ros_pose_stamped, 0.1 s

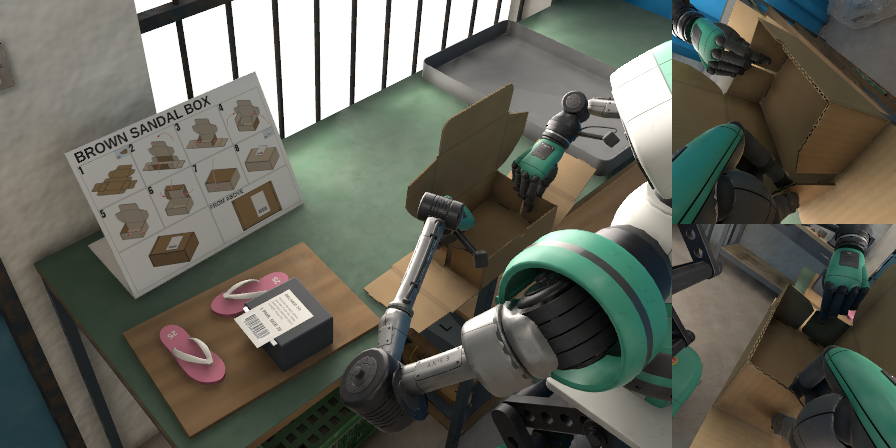R 381 -262 862, -9 19 -98, 2 98 19, 0, tips 13 43 123, 16 54 125, 6 45 62, -10 43 56, -22 42 50. L 419 -22 877, 39 3 -92, -2 100 2, 0, tips 15 -40 123, 17 -51 125, 6 -45 63, -10 -43 56, -22 -42 51. Base. Camera -190 792 1867, 54 -48 -69, -66 -75 1
right_pose: {position: {x: 0.3805, y: -0.2616, z: 0.8619}, orientation: {x: -0.004, y: -0.994, z: -0.094, w: 0.047}}
right_gripper: {position: 0.0000}
right_thumb: {thumb_x: 0.0135, thumb_y: 0.0427, thumb_z: 0.1231}
right_index: {index_x: 0.0164, index_y: 0.0536, index_z: 0.1252}
right_middle: {middle_x: 0.0064, middle_y: 0.0449, middle_z: 0.0625}
right_ring: {ring_x: -0.0100, ring_y: 0.0431, ring_z: 0.0558}
right_little: {little_x: -0.0217, little_y: 0.0419, little_z: 0.0502}
left_pose: {position: {x: 0.4187, y: -0.0224, z: 0.8770}, orientation: {x: -0.008, y: 0.980, z: 0.012, w: 0.199}}
left_gripper: {position: 0.0000}
left_thumb: {thumb_x: 0.0149, thumb_y: -0.0397, thumb_z: 0.1234}
left_index: {index_x: 0.0167, index_y: -0.0508, index_z: 0.1252}
left_middle: {middle_x: 0.0063, middle_y: -0.0446, middle_z: 0.0629}
left_ring: {ring_x: -0.0103, ring_y: -0.0429, ring_z: 0.0557}
left_little: {little_x: -0.0220, little_y: -0.0421, little_z: 0.0507}
base: {forward: 0.0000, left: 0.0000, turn_left: 0.000}

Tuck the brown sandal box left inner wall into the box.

right_pose: {position: {x: 0.3801, y: -0.2620, z: 0.8546}, orientation: {x: -0.003, y: -0.994, z: -0.093, w: 0.054}}
right_thumb: {thumb_x: 0.0245, thumb_y: 0.0727, thumb_z: 0.1071}
right_index: {index_x: 0.0229, index_y: 0.0225, index_z: 0.1072}
right_middle: {middle_x: 0.0064, middle_y: 0.0450, middle_z: 0.0625}
right_ring: {ring_x: -0.0099, ring_y: 0.0434, ring_z: 0.0553}
right_little: {little_x: -0.0216, little_y: 0.0420, little_z: 0.0506}
left_pose: {position: {x: 0.4202, y: -0.0236, z: 0.8727}, orientation: {x: -0.007, y: 0.981, z: 0.015, w: 0.194}}
left_gripper: {position: 0.0005}
left_thumb: {thumb_x: 0.0235, thumb_y: -0.0723, thumb_z: 0.1056}
left_index: {index_x: 0.0238, index_y: -0.0204, index_z: 0.1071}
left_middle: {middle_x: 0.0063, middle_y: -0.0446, middle_z: 0.0628}
left_ring: {ring_x: -0.0105, ring_y: -0.0432, ring_z: 0.0556}
left_little: {little_x: -0.0216, little_y: -0.0421, little_z: 0.0506}
base: {forward: 0.0000, left: 0.0001, turn_left: 0.000}
